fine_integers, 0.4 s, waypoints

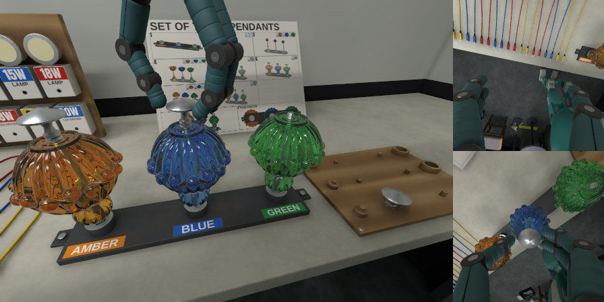R 396 -42 183, -1 0 -100, -65 -76 0, 43, tips 0 -31 146, 12 29 146, -12 29 147. L 335 372 292, 0 0 -100, 7 -100 0, 126, tips 0 75 145, 12 -74 147, -12 -74 147. Base. Head -18 32. Camera 193 -27 241, 80 -26 -53, -31 -95 0
39566,-4247,18268,29429,-10947,-82,4281,0,-3062,14556,1151,2939,14640,-1152,2918,14675,33521,37184,29193,31387,1096,-36,12610,0,7514,14545,1151,-7406,14654,-1151,-7406,14654,0,0,0,-3117,5633

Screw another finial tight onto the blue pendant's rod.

39623,-4249,18198,29411,-11008,-82,1861,0,-1862,14556,1152,1739,14640,-1152,1719,14675,33494,37167,29235,31388,1016,50,12610,0,7514,14544,1152,-7406,14654,-1151,-7406,14654,39,-6,0,-3059,5589
